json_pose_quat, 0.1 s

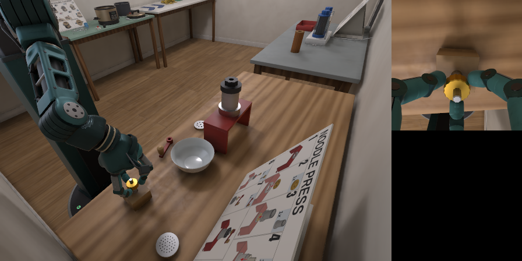R 487 -152 74, 0 0 -100, -61 -79 0, 31, tips 0 -24 153, 21 12 153, -21 12 153. Base. Camera 828 -334 526, -43 64 -64, 85 53 -5
{"arm": {"position": [0.487, -0.152, 0.074], "rotation": [0.001, 0.947, -0.322, -0.001], "gripper": 0.031, "thumb": [0.000, -0.024, 0.153], "index": [0.021, 0.012, 0.153], "middle": [-0.021, 0.012, 0.153]}, "base": [0.000, 0.000, 0.000]}

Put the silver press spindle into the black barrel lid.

{"arm": {"gripper": 0.014, "thumb": [0.000, -0.020, 0.153], "index": [0.017, 0.010, 0.153], "middle": [-0.018, 0.010, 0.153]}}
